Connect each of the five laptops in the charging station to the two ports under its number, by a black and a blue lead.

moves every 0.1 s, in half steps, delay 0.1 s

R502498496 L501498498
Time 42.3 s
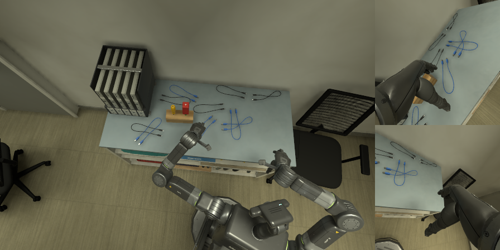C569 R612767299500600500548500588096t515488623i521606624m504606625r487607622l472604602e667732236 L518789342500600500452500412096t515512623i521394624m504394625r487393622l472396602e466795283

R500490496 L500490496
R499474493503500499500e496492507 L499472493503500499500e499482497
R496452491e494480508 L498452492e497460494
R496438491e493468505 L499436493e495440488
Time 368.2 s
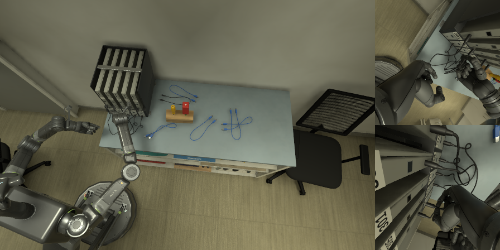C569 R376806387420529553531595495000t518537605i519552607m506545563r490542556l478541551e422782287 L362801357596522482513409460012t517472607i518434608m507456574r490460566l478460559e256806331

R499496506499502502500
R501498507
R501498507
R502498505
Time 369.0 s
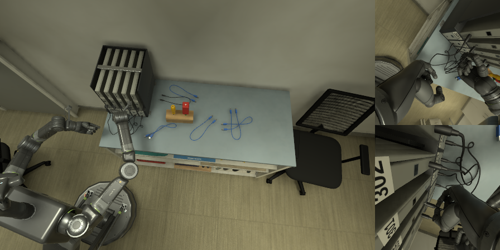C569 R376806389420529553531595494000t517537605i519552607m506545563r490542556l478541551e419782288 L362801357596522482513409460012t517472607i518434608m507456574r490460566l478460559e256806331

R505494503 L501498498
R504494505
R504494505
hold
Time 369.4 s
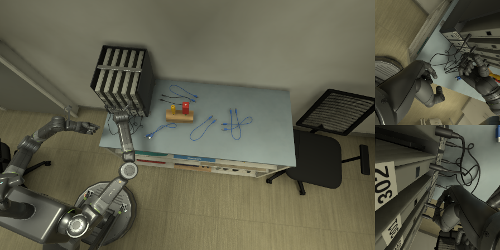C569 R377805390420529553531595494000t517537605i519552607m506545563r490542556l478541551e419781289 L362801357596522482513409460012t517472607i518434608m507456574r490460566l478460559e256806331

hold
hold
R500496504
R502494505
R503494506
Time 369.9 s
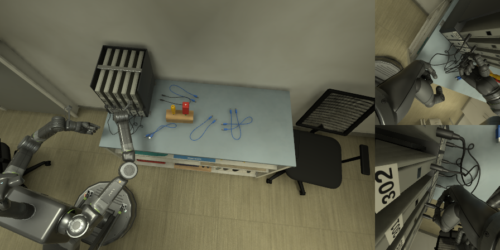C569 R377805390420529553531595494000t517537605i519552607m506545563r490542556l478541551e419781289 L362801357596522482513409460012t517472607i518434608m507456574r490460566l478460559e256806331

R506492506
hold
R502494505
R499496506
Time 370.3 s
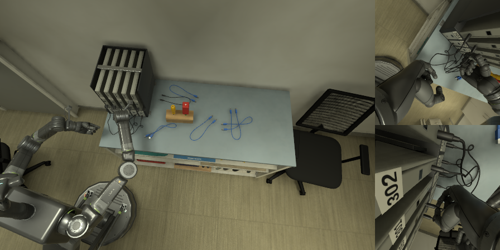C569 R378805390420529553531595494000t517537605i519552607m506545563r490542556l478541551e418781289 L362800357596522482513409460012t517472607i518434608m507456574r490460566l478460559e256806331

hold
hold
hold
R499496511
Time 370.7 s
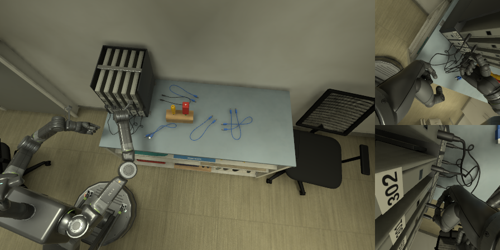C569 R378805390420529553531595494000t517537605i519552607m506545563r490542556l478541551e418781289 L362800357596522482513409460012t517472607i518434608m507456574r490460566l478460559e256806331

R499498515
R499498520
R499498520
R500496516
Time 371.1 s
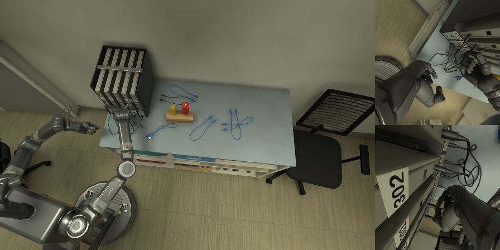C569 R377805392420529553531595494000t515538604i519553608m506545563r490542556l478541551e416780291 L362800357596522482513409460012t517472607i518434608m507456574r490460566l478460559e256806331

hold
R501496507
R500498500
R498498495
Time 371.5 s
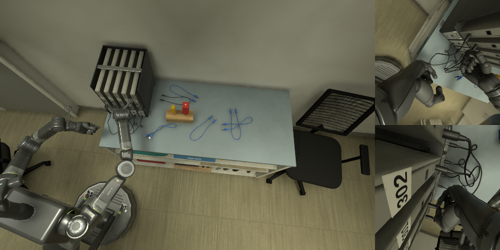C569 R377805392421529553531595494000t515538604i519553608m506545563r490542556l478541551e416780291 L362801357596522482513409460012t517472607i518434608m507456574r490460566l478460559e256806331

R498498490
hold
hold
R498496495
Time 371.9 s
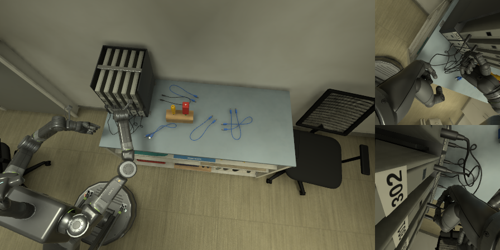C569 R377805392420529553531595494000t516538605i519553608m506545563r490542556l478541551e418781290 L362801357596522482513409460012t517472607i518434608m507456574r490460566l478460559e256806331

hold
hold
Rt503508496i502490494r499500501 L483500507508506502500
Rt502502499i500499497m500499505r500500503l501499502 L461502518520514506500
Rt501494501i499509499m500499509r500498508l501498506 L434506535533524511500
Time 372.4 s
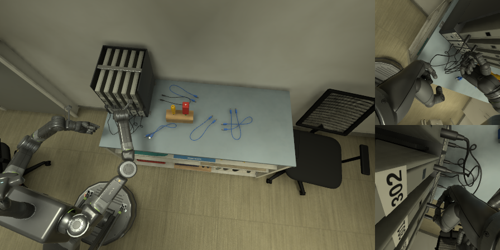C569 R377805391420529553531595494000t517537605i519554607m506544565r490542558l479541552e418781290 L358801359594526479513413452012t517472607i518434608m507456574r490460566l478460559e253805331

Rt501491503i499513500m500499506l501498507 L415508545542530515500
R499498497t500490503i498513501r500499504 L404508553546534516500e428472491
Rt500495501i499506501m500500502r500500504l500500503 L400508555548536517500
Rm500500504r500500504 L400508555551538516500
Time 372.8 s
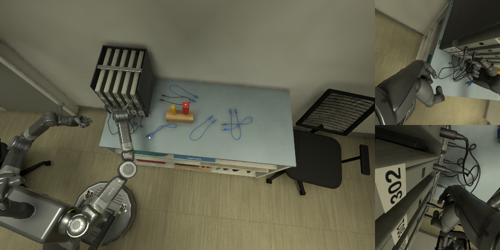C569 R377805391420529553531595494012t517528607i517567608m506543570r490541564l479539558e418781290 L342804368586541470509430430012t517472607i518434608m507456574r490460566l478460559e240800329

R501498498r500500505 L401508554552538517500
L403510550552536517500
L407510546548534517500
L427506536538528514500
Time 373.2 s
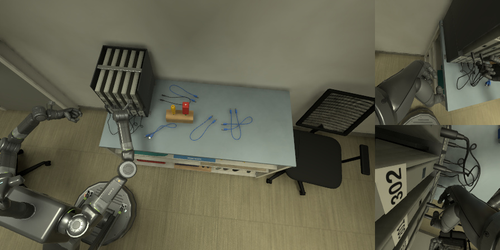C569 R377805391420529553531595494012t517528607i517566608m507543574r490540569l479539559e418781290 L320807379571562467493460409012t517472607i518434608m507456574r490460566l478460559e229797324

R501498498r499500500 L446502528528520511500
Rr500500498 L473502513515510506500
R501498498
Rr500500498
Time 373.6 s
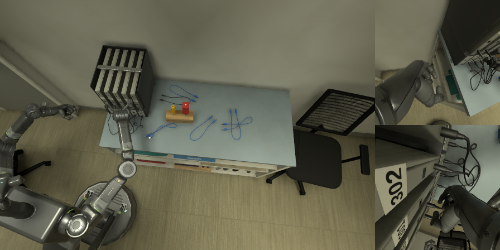C569 R377805392420529553531595494012t517528607i517566608m507543574r490540567l479539559e417781290 L315808382567567469489468406012t517472607i518434608m507456574r490460566l478460559e225796323

hold
hold
hold
hold
hold
R501498498
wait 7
R501500498
hold
hold
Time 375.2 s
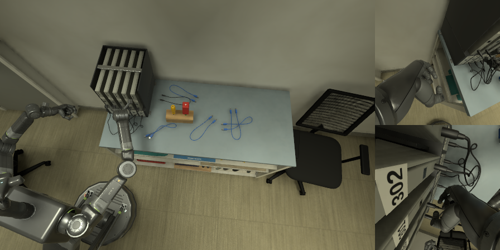C569 R377805392420529553531595494012t517528607i517566608m507543574r490540567l479539559e417781290 L315808382567567469489468406012t517472607i518434608m507456574r490460566l478460559e225796323

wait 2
R502496496
R510494490
R522488480
R539484462502496496500e541496470
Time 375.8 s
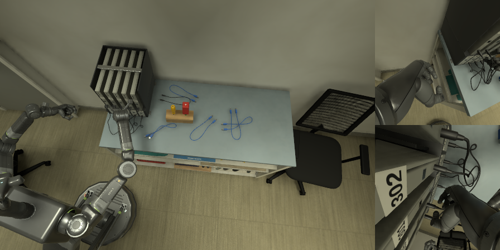C569 R378805391420529553531595494012t517528607i517566608m507543574r490540567l479539559e419781289 L315808382567567469489468406012t517472607i518434608m507456574r490460566l478460559e225796323

R545480442506492492500
R531482417515480481500
R514486397521470473500
R516474390525462466500
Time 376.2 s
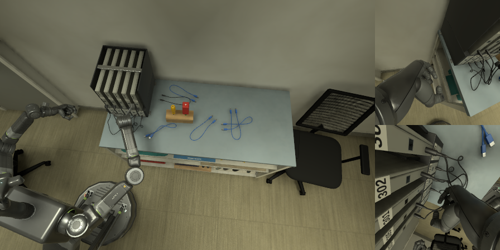C569 R384802374418535545543590509012t517528607i517566608m507543574r490540567l479539559e432782278 L315808382567567469489468406012t517472607i518434608m507456574r490460566l478460559e225796323

R534458394527460467500
R561432415526460468500
R582418435523462474500e545460440
R595404449520466479500
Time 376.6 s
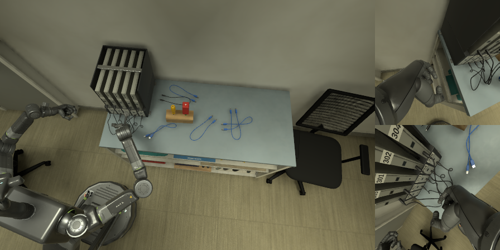C569 R396790358417546531555576535012t517528607i517566608m507543574r490540567l479539559e443778264 L315808382567567469489468406012t517472607i518434608m507456574r490460566l478460559e225796323

R598404453519468481500
R599402455521468482500
R599404455521468482500
R599404455519468481500
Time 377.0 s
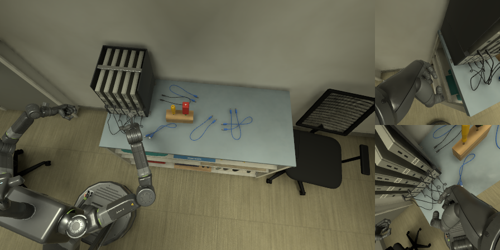C569 R415772349417552520554564555012t517528607i517566608m507543574r490540567l479539559e448771256 L315808382567567469489468406012t517472607i518434608m507456574r490460566l478460559e225796323

R597402454519468481500
R594406455519468481500
R588412459519470481500
R571430465515476485500
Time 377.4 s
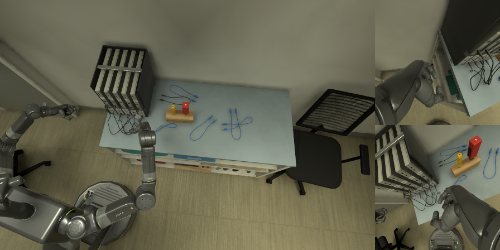C569 R433755341421560511548549573012t517528607i517566608m507543574r490540567l479539559e449762254 L315808382567567469489468406012t517472607i518434608m507456574r490460566l478460559e225796323

R548448474511484488500
R524472485506492494500
R508486493
hold
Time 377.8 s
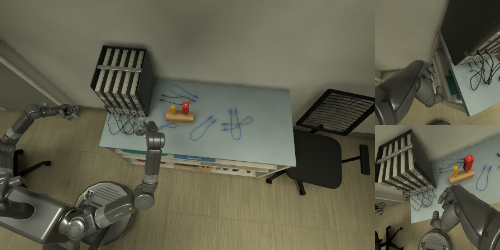C569 R438750338423563509545545577012t517528607i517566608m507543574r490540567l479539559e448758255 L315808382567567469489468406012t517472607i518434608m507456574r490460566l478460559e225796323

hold
hold
B500498502
B502491507
B504481514
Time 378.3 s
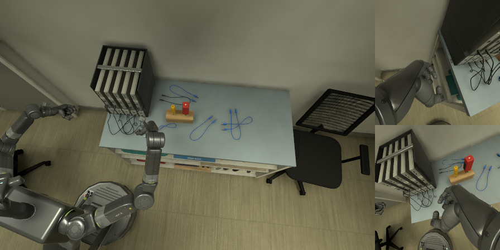C569 R438750339423563508545545577012t517528607i517566608m507543574r490540567l479539559e449758256 L315808381568567470490468406012t517472607i518434608m507456574r490460566l478460559e226796322

B506470522
B508460529
B510452535
B512445541
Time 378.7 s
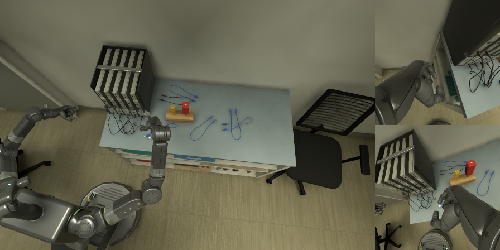C569 R446750347422563501538545581012t517528607i517566608m507543574r490540567l479539559e462758264 L320808379570567476498468405012t517472607i518434608m507456574r490460566l478460559e235796313

B513440545
B514435549
B515433551
B516432552
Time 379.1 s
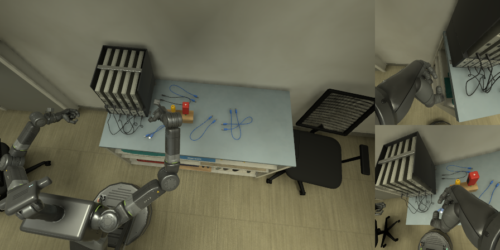C569 R454750360423563491527545585012t517528607i517566608m507543574r490540567l479539559e482758281 L324808375573567485510468406012t517472607i518434608m507456574r490460566l478460559e250796298

B516433551
B515435549
B513438546
B512445541
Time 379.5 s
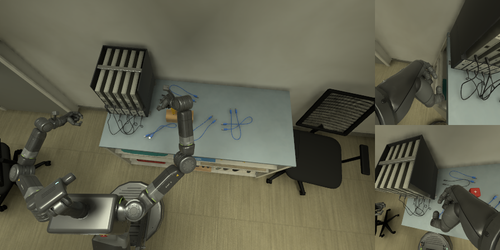C569 R463751378425563479513545588012t517528607i517566608m507543574r490540567l479539559e501758302 L333808372574567496525468409012t517472607i518434608m507456574r490460566l478460559e269796285

B510452536
B509459531
B506469523
B504479516
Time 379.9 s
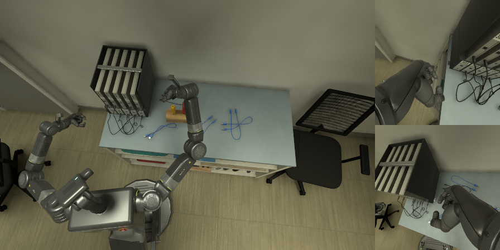C569 R466751387427563474507545589012t517528607i517566608m507543574r490540567l479539559e511758316 L336808371574567502532468411012t517472607i518434608m507456574r490460566l478460559e281796278

B502489508
B500494505
B497490507
B494480514
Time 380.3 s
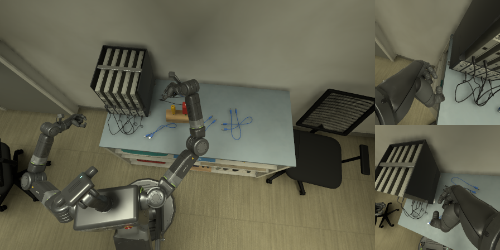C569 R465750388428563472504545589012t517528607i517566608m507543574r490540567l479539559e514758319 L336808369574567504534468412012t517472607i518434608m507456574r490460566l478460559e285796276

B492469522
B490460528
B488452534
B486445539
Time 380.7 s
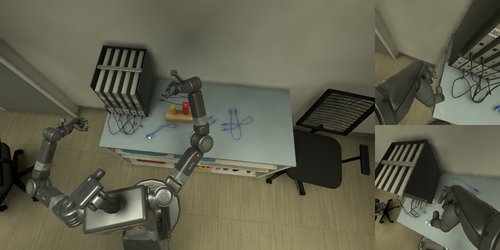C569 R471750390430563467498545589012t517528607i517566608m507543574r490540567l479539559e523758325 L343808362573567509540468414012t517472607i518434608m507456574r490460566l478460559e298796265

B485439544
B485435546
B484432548
B484432548
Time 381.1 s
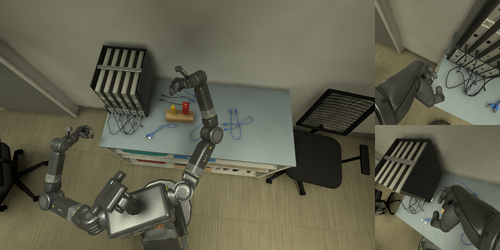C569 R477750396435563457485545588012t517528607i517566608m507543574r490540567l479539559e537758337 L355808349571567520552468421012t517472607i518434608m507456574r490460566l478460559e322796248

B484432549
B485434548
B486439544
B487445539
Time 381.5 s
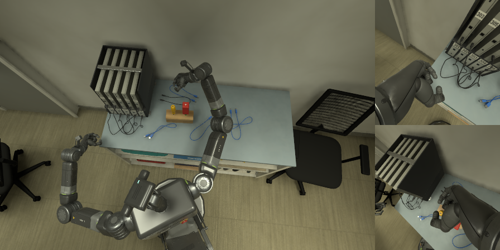C569 R483751402442563448473545585012t517528607i517566608m507543574r490540567l479539559e550758352 L369808339568567529563468429012t517472607i518434608m507456574r490460566l478460559e349796234

B488451535
B489459530
B491468523
B494479515
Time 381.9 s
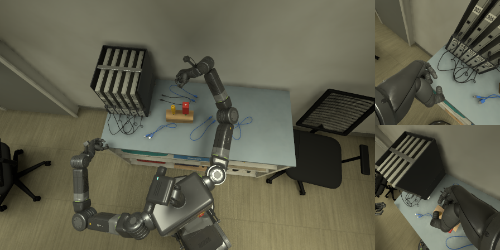C569 R486751405446563444466545583012t517528607i517566608m507543574r490540567l479539559e557758362 L377808334565567535568468434012t517472607i518434608m507456574r490460566l478460559e368796226

B497489508
hold
hold
hold
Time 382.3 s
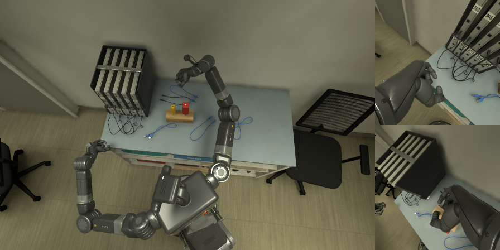C569 R485751406447563443466545582012t517528607i517566608m507543574r490540567l479539559e558758364 L377808333565567535569468435012t517472607i518434608m507456574r490460566l478460559e371796225

hold
hold
hold
hold
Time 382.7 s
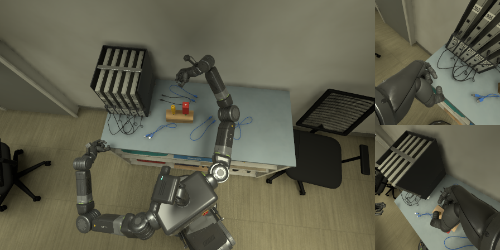C569 R486750406447563443466545582012t517528607i517566608m507543574r490540567l479539559e558758363 L377808333565567535569468435012t517472607i518434608m507456574r490460566l478460559e371796226

hold
R505520503504494500500t500503500i500497500
R510548510511488501500t500505500i500495500
R518588521519480503500i501495500
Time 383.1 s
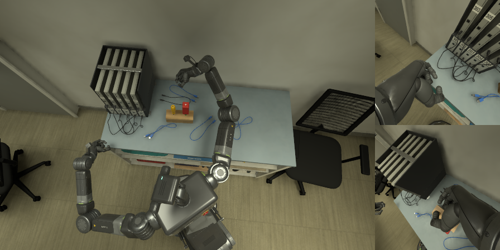C569 R487756407449565443461542582007t517531607i518563608m507543574r490540567l479539559e559760363 L377808333565567535569468435012t517472607i518434608m507456574r490460566l478460559e371796226

R523614528522474505500i501495500
R529630531527470505500i501495500
R530634532527470505500t500501500i500495500
R529634531529470504500t500502500i500495500e527556487
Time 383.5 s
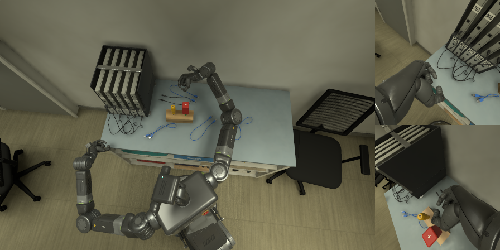C569 R492781413458573446445526579002t517533607i518557608m507543574r490540567l479539559e566773362 L377808333565567535569468435012t517472607i518434608m507456574r490460566l478460559e371796226

R527634530529470504500t500503500i500495500e519550490
R527634530529468504500t500504500i501495500
R529636531528468503500
R526632532527470505500t500503500
